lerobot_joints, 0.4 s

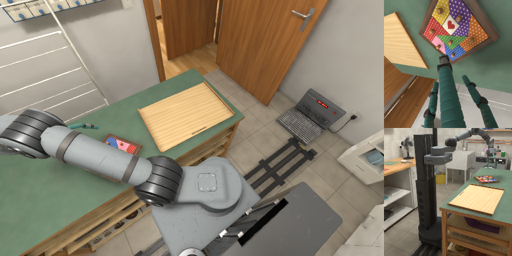R joints -57 16 58 71 164 -76 53, 577 295 157, 27 -48 -83, -42 72 -56, 84. Torso joints 860. Base. Camera -2 130 840, 45 -30 -84, -56 -83 0
{"j1.pos": -56.7, "j2.pos": 15.5, "j3.pos": 57.7, "j4.pos": 71.1, "j5.pos": 164.2, "j6.pos": -75.9, "j7.pos": 52.8, "grip.pos": 65, "t1.pos": 860.0, "forward.pos": 0.0, "left.pos": 0.0, "turn_left.pos": 0.0}

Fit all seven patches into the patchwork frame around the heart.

{"done": true}
